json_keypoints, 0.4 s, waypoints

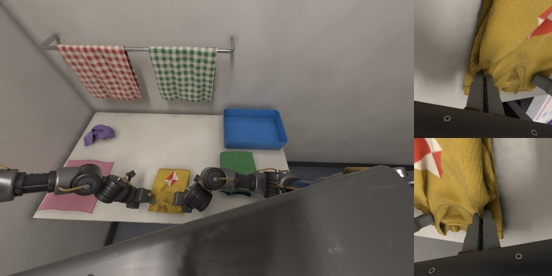R 287 57 33, 19 38 -91, -26 -87 -42, 3. L 327 183 32, -12 -40 -91, -27 -87 42, 3. Base. Head -15 56. Camera 119 -18 760, 54 -14 -83, -26 -97 0
{"right": {"points": [264.4, 11.1, 141.2, 290.3, 66.8, 37.5, 284.1, 46.4, 27.6]}, "left": {"points": [341.2, 231.0, 141.1, 323.5, 172.4, 37.2, 329.7, 192.7, 27.4]}, "base": [0.0, 0.0, 0.000], "head": [-0.261, 0.977]}

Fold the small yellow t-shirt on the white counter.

{"right": {"points": [261.3, 6.9, 140.1, 287.0, 61.9, 36.1, 281.3, 42.8, 26.9]}, "left": {"points": [341.6, 236.1, 140.0, 324.0, 178.0, 35.9, 330.0, 197.5, 26.4]}, "head": [-0.260, 0.976]}
